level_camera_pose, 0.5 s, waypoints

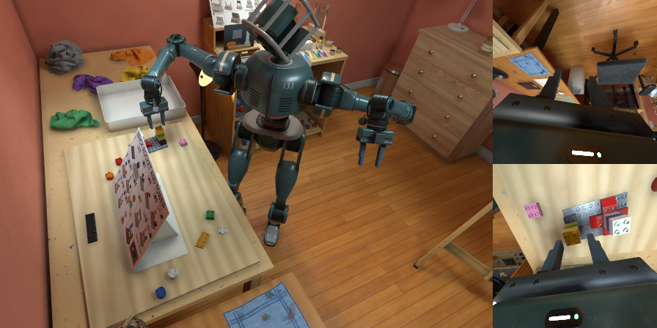R -339 914 1140, 1 100 -1, -84 0 -54, 46. L 493 754 794, -2 88 -47, 100 0 -4, 50. Base. Camera 1037, 5 71 71, 100 -7 0
R415729535501600499416500446046 L623688448498588453600500496050 B500500500

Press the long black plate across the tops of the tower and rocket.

R381722510502594466400500493050
